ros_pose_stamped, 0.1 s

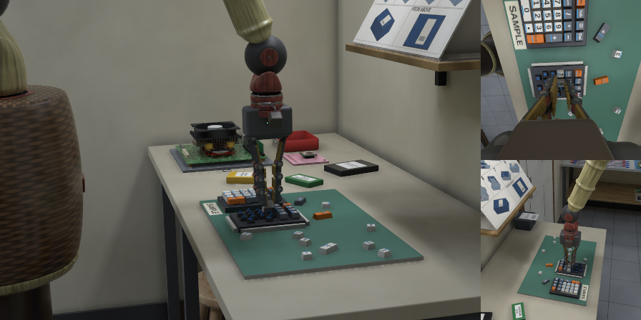R 563 -70 66, 0 0 -100, 100 -5 0, 15. Base. Camera 131 -1502 483, 25 94 -23, 96 -26 -3
pose: {position: {x: 0.5631, y: -0.0705, z: 0.0658}, orientation: {x: 0.725, y: 0.688, z: -0.002, w: 0.000}}
gripper: {position: 0.0150}
base: {forward: 0.0000, left: 0.0000, turn_left: 0.000}

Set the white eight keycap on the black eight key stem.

pose: {position: {x: 0.5632, y: -0.0704, z: 0.0650}, orientation: {x: 0.724, y: 0.690, z: -0.001, w: 0.002}}
gripper: {position: 0.0130}
